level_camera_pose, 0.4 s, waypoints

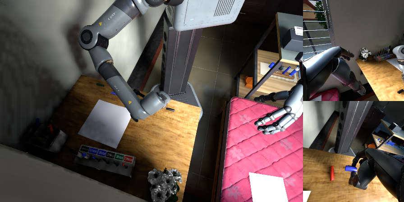R 14 713 399, -21 98 5, 66 10 75, 5, tips 17 30 107, 25 59 109, 6 44 68, -13 42 60. L 358 489 245, -63 77 7, 33 18 92, 96, tips 17 13 122, 29 -106 123, 6 -107 125, -18 -107 121. Base. Camera 754, -1 86 51, 100 1 0
R504678350479598505566510575005t500500500i500500500m500500500r500500500 L589622311437577507533518592096t500500500i500500500m500500500r500500500 B500500500

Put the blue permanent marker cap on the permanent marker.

R497670341485598492582517555002t500502499i500498499 L589622311437577508533518592096
